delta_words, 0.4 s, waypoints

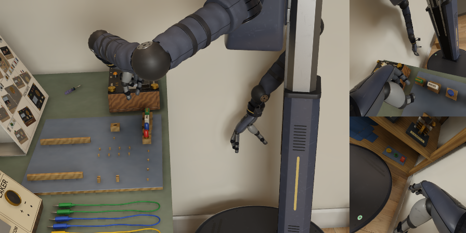R 260 1125 2025, 33 94 -4, -93 33 12, 96, tips 15 -12 123, 21 106 124, 4 106 125, -13 107 122, -28 104 102. L -156 726 1666, 0 100 1, -61 0 -80, 13, tips 15 -27 124, 15 -66 125, 6 -43 75, -10 -40 66, -21 -39 59. Base. Camera 1658, -2 44 90, 100 4 0

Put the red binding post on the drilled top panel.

R right 0t500500500i500500500r500500500 L right 44 down 14 near 130 cw 5 close 1t500500499i499500500m500500500r500499500l500500500 B500500500
